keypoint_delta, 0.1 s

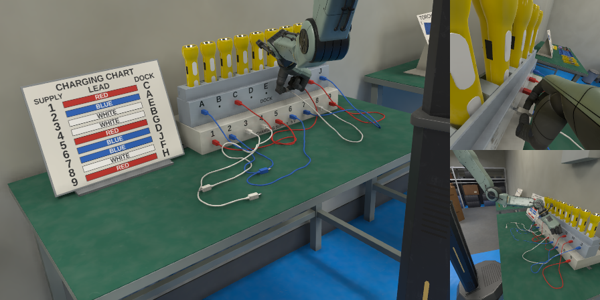R 183 482 1572, -24 92 32, 80 0 60, 1, tips 23 40 128, 25 67 130, 8 55 76, -14 52 67. Base. Camera 599, -3 40 92, 100 7 0

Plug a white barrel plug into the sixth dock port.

R498499502504501503497501497t503519491i504482489m500500500r500500500 B500500500
